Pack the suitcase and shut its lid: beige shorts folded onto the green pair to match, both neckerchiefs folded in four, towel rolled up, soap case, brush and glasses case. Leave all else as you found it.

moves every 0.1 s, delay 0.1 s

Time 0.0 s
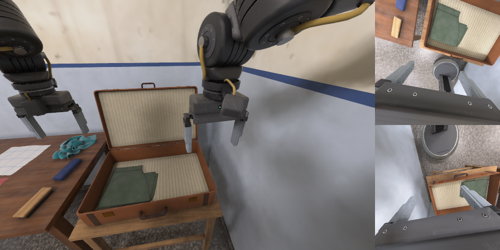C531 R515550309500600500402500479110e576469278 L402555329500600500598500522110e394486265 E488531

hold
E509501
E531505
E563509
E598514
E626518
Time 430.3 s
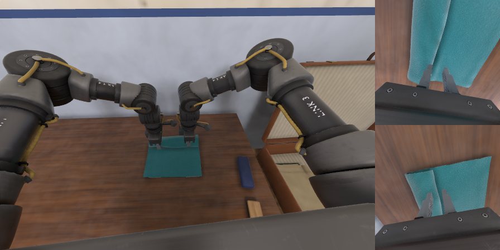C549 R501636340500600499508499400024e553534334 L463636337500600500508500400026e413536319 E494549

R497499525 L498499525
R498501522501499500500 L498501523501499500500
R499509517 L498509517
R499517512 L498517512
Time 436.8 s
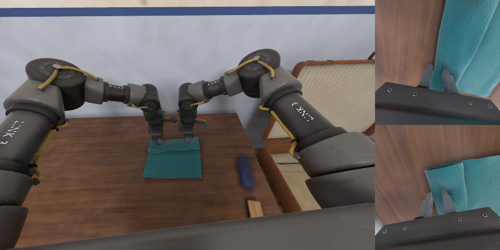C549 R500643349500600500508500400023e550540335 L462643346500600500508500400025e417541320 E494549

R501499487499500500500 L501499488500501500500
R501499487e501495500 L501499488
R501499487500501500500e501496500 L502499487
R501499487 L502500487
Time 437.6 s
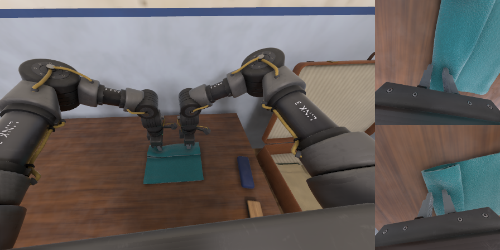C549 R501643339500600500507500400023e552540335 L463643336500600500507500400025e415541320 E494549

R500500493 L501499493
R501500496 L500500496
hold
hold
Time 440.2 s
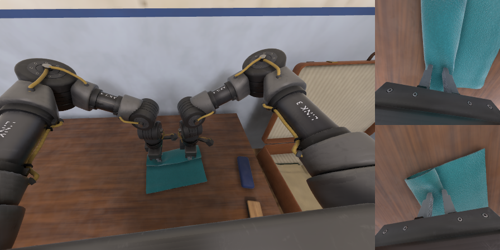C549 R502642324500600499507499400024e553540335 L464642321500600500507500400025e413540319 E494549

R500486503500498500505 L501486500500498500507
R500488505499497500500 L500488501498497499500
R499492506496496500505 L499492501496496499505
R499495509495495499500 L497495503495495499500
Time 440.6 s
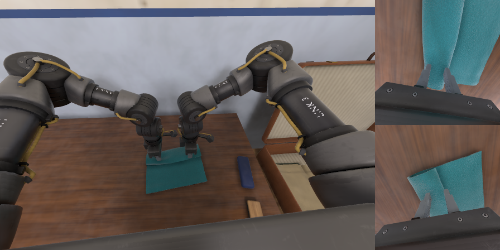C549 R502637325500600499510499401033e553535335 L465637322500600499510499400032e412537319 E494549

R498497510495495499505 L496496504494495499505
R498497512495495499500 L495496506494495499500
R497497514494495499505 L495497507494495499505
R497497517494495499500 L494498509495495499500
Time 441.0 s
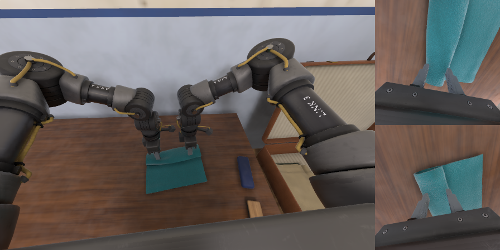C549 R501635329502600492517492402043e553534334 L463635323502600491517491402042e410536318 E494549

R497498519495495499503 L493499510495495499503
R498499517496496499500 L493499509496496500500
R498499513497497500500 L494499507497497500500
R499499507
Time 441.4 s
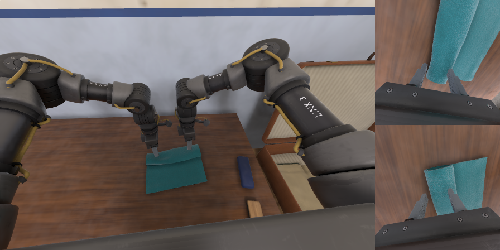C549 R500634336504599484523484404051e550534334 L461634327504599485523484404050e408537317 E494549

R500500503500499500500 L499500501499499500500
hold
hold
hold
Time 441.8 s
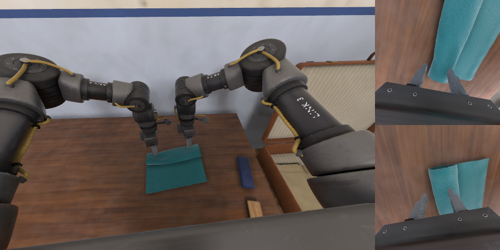C549 R500634338504598483525483405051e549535334 L460634328504598483525482405050e407537317 E494549

R500500492501501501505 L502500493502501500505
R500500484503501501517 L504500487504501500517e498496499
R499502478506501502500 L506501482507501500500
R498503476508502503521 L506503481509501500513
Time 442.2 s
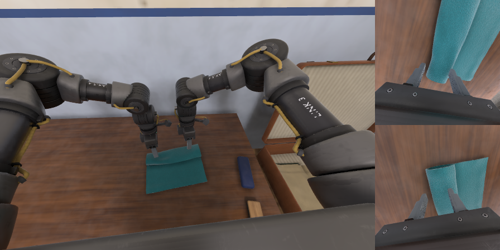C549 R500634335503599485524484404057e550535334 L461635325504599485524485404066e407537317 E494549

R499505481509502504500e508499501 L504505485509502500500
R499507489508502504524 L503507492509502500524
R499511497506502503500 L501511500507502500500
R499515502504502502517 L500516505504502500516
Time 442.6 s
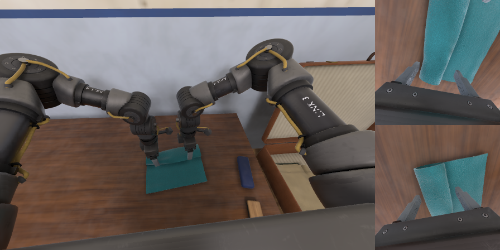C549 R499636328498600497522497403092e553535335 L462636320504600498522497402093e407537317 E494549

R499518505502502501500 L499519507502501501500
R499520505 L499520506501501501500
R500518503 L500518503
R501513501 L500513502
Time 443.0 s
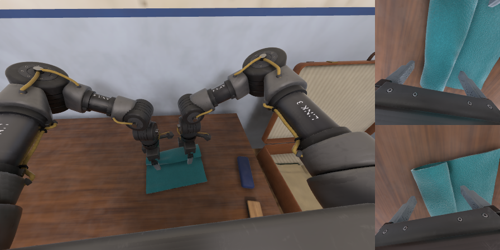C549 R499643329496600500520501402109e552541335 L462644322503600502520501402109e408543318 E494549

R500507502 L500507501
R500503503 L500502503
R499500505 L499500506
R499500507500501500500 L499500508500501500500
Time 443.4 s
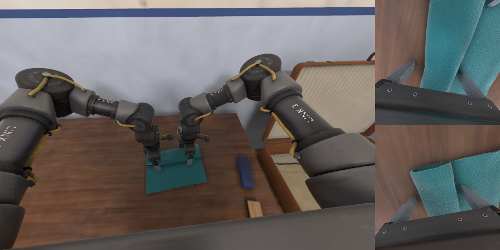C549 R499647330496600500520501402109e552544335 L462647323503600502520502402109e409546319 E494549

R499500508 L499500509
R500500508501501500500 L499500509
R500499507501501500500 L499500509500501500500e500497500
R499499507500502500493e499498500 L499500509500502500494e500497500
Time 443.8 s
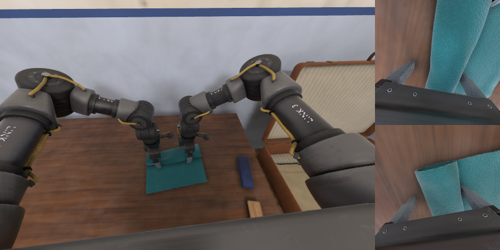C549 R499647333496600501519501402109e552544335 L462647326503600502519501402109e409546318 E494549

R499500507500502500500e498498500 L499499509500502500500e501497500
R499500507500502500488 L499499509501502500490e500498500
R500501506500502500500 L499501509501502500500e500500500
R500499506500503500495 L500500509500503500495e500500500
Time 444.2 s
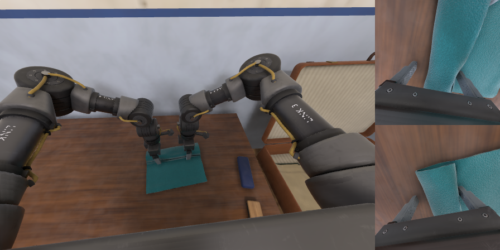C549 R498647336496600501516502401097e552543335 L461647330503600502516502401098e409545319 E494549

R500499506500503500500 L500499509500503500500e501498501
R499500506500503500495 L500500509500502500494e503498501
R499500506 L499500509500502500500
R500502504500502500500 L499501508500503500500
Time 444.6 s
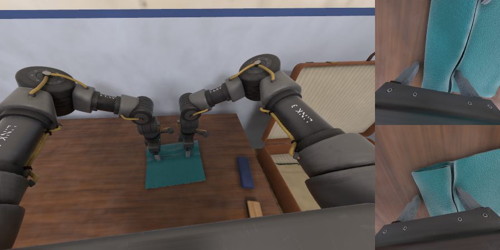C549 R498648339496600501512502401088e551544335 L461648334503600502513502401087e410545319 E494549

R500499505500502500500 L499499508
R500499503500502500500 L499500505
L500500503
R500500500500500500497 L500500501500501500497
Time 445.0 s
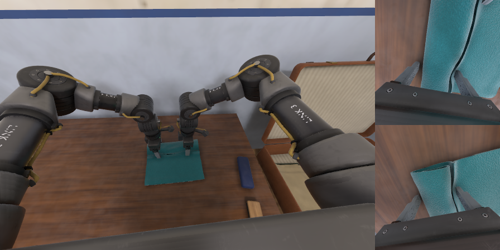C549 R498647340497600501510501400088e551544335 L461648337503600502510501400087e410545319 E494549

hold
hold
hold
hold
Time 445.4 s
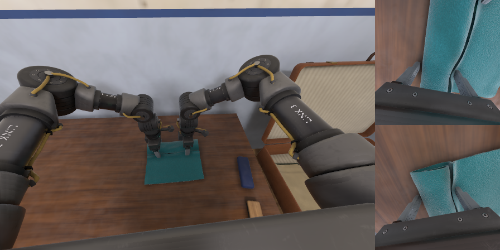C549 R498647340497600501510501400085e551544335 L461648337503600502509501400084e410545319 E494549

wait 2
R497497499500500500511 L497497499500500500511
R495493499500500500510 L495493499
R495487499499500500500 L495487498499499500500
R498482498498500499495 L497483498498499501500
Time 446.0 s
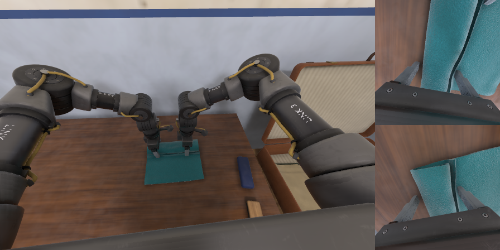C549 R497646340497600501510501400096e551543335 L459646337503600502509501400094e409544318 E494549

R501481499497499498500 L499481498497499501495
R503483500496499498476 L499482499496500501471
R503488504494499498500 L497488503493500501500
R502492509492499498478 L496493507491499501466
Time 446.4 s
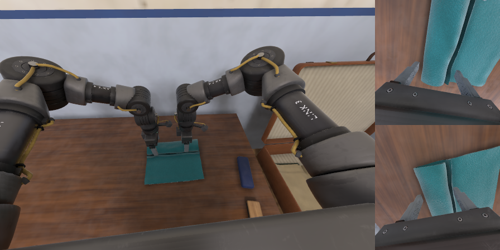C549 R497639340499600496511496401069e550539335 L458639336502600497510497401081e408539318 E494549

R502497512492499498500 L496497510492499500500
R502500512494500498500 L496499510494500500493
R501503508497500499500 L498503507
R500507505499500500494 L499507504498500501496
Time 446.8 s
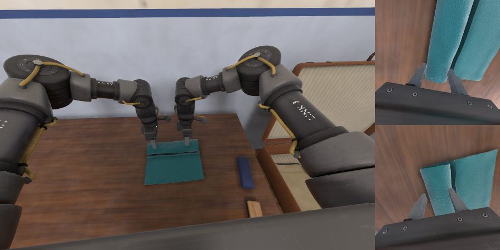C549 R498637344502599486511486402054e548538334 L457638340502599486511486402052e411538318 E494549

R500512503 L500512503
R500515503500500500500 L500515503
R500517502 L500518502
R499517501 L500517501
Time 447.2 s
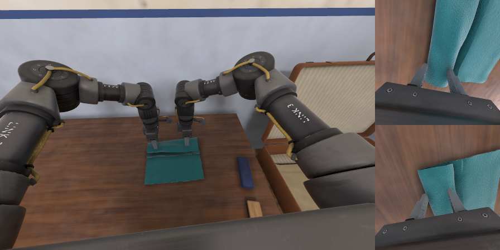C549 R498642346501599486511485402048e546542334 L457643341501599485511485402048e413542319 E494549

R500514499 L500514500
R500510499500500500490 L500510499501500500490
R501505498502500500500 L500505498502500500500
R501502495503500500490 L500502496504500500490e493497499
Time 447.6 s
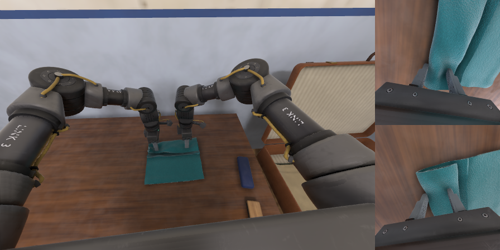C549 R498647346501599486511486402048e545546335 L457647341501599486511486402039e414546320 E494549

R501500494504500500500e505494501 L500502495505500500490e494497498
R501500494505500501500 L500502494505500500490e493497498
R501499494505500501500 L500502495505500501490
R500500495505500500490 L500502495505500501490
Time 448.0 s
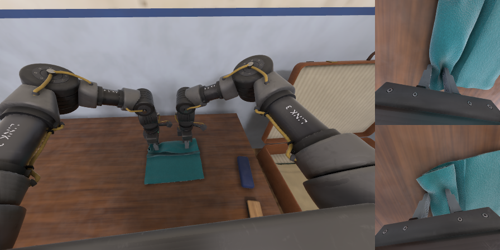C549 R498646344501600492511492401038e547544335 L457646339501600492511491401022e412544320 E494549

R501500496504500500490 L500503495505500501500
R501500497504500500490 L500503496505500500490
R501501497505500501490 L500503496505500500500
R501501498505500500490 L500503497505499500492
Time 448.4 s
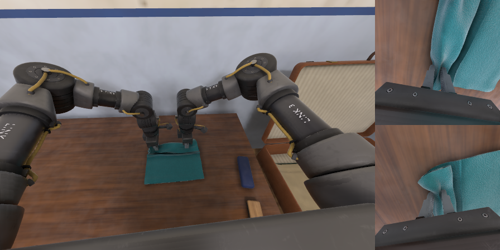C549 R498646342500600498511498401020e549543335 L457646338500600499511499401016e410543319 E494549

R501501498505500500490 L499503497505499501500
R501501499505500500493 L499503498504500501493
R501501500505500501493 L499504498504500501493
R501501500504500500494 L499504498504500500493
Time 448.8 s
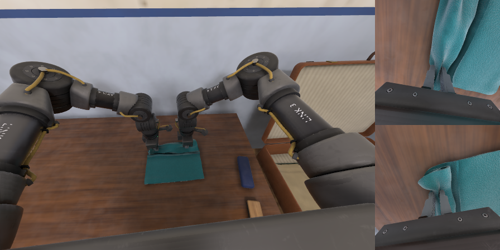C549 R498646341499600505511505401012e549542335 L457645337500600505511505401014e409542319 E494549

R501500501504500500494 L499503499503500500500
R500500501503500500494 L499503501502500500500
R501500502 L499503501502500501500
R501500503 L499502501
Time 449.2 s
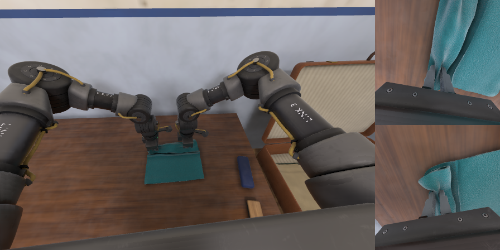C549 R498645341498600509511509401012e550542335 L457645337499600509511509401013e409542319 E494549

hold
R501500502501500499500
hold
hold
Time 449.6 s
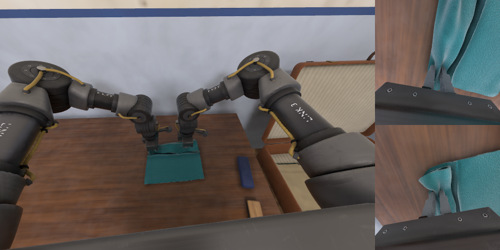C549 R498645341499600510511510401012e550542335 L457645337499600510511510401013e409542319 E494549

hold
R500500504 L499502505501500500500
R499498508501500500500 L498500508
R499495513502500500500 L498497513502500500500
R499493515502500500500 L497495516
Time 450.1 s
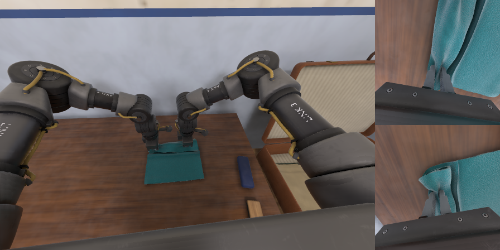C549 R498645343499599510511510401012e549541335 L457644338499599510511510401013e409542319 E494549

R499492516502500500500 L497493517502500501500
R499491517503500501500 L497492517503500501500
R498491518506500502500 L498491518506500500500
R498490520510500502500e502489499 L498490520509501499500
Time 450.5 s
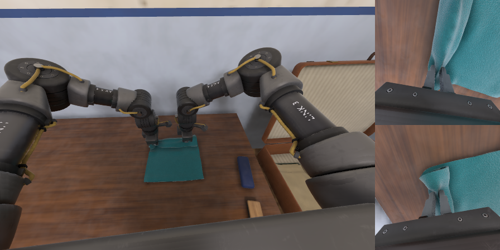C549 R497642349498599513511513401011e550539335 L457642344499599513511513401012e409540318 E494549

R498489518512500503500 L498489519512501499500
R499488515513499503500 L498489515514501499500
R500488508515499504500 L499488508516501500500e493493497
R501488502517499504500 L500488502517501500500e494492497
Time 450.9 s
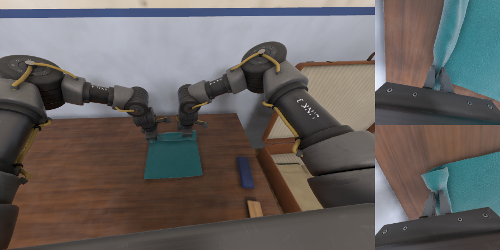C549 R497638356494596527511527404011e551536334 L456638352500596528510527404012e407538317 E494549

R502489495517500504500 L500488496518501500500e497493498
R502490492518500504500 L500490492518501500500
R501493492518499503500 L500493491519501500500
R501496492518499503500 L500497491518501500500
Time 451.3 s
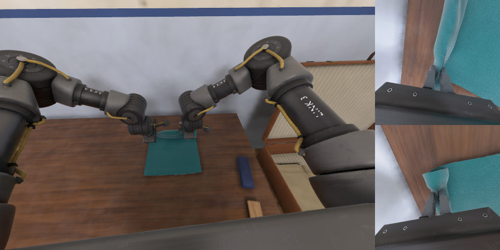C549 R497633355488587548509550414011e551533334 L456633351501587550509550414012e406535317 E494549

R502499492518499503500 L500498492518501500500
R502500491517499503500 L500499491518501501500
R502500492514499502500e461511492 L499500492515501501500
R501500493511499501500 L501500494511501500500
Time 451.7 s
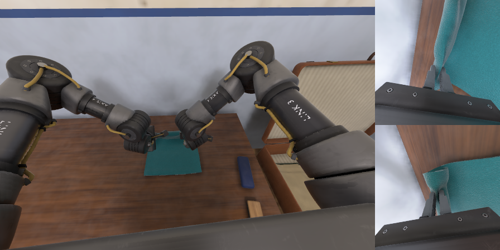C549 R497632352483572568508569428010e542536333 L456632347502572570508569428012e412540319 E494549

R500500497507500501500 L500500498507500500500
hold
hold
L500500501
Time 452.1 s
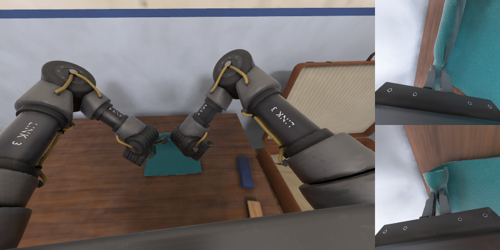C549 R497632350481564574507577436010e532539330 L456632346503564577507577436011e422543321 E494549

hold
hold
Re496496498
Re488489494
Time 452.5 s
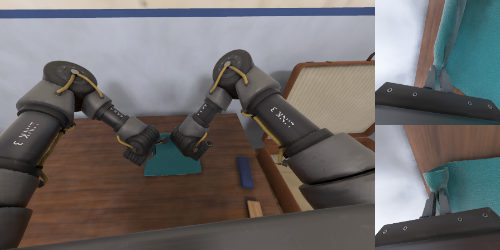C549 R497632350481564574507577436010e532539330 L456632346502564577507577436011e422543321 E494549

Re482486491
R500501499e483486491 L499501500
R500504499e488494494 L499504499
R501509499e490502496 L500509498
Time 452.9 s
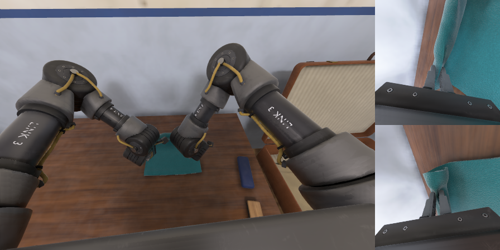C549 R497632350481564574507577436010e527535327 L456632346502564577507577436011e422543321 E494549

R501512498 L501513498
R501513496 L500513496
R501510494 L500511494
R501507492500500499500 L500507492499500500500e512504501
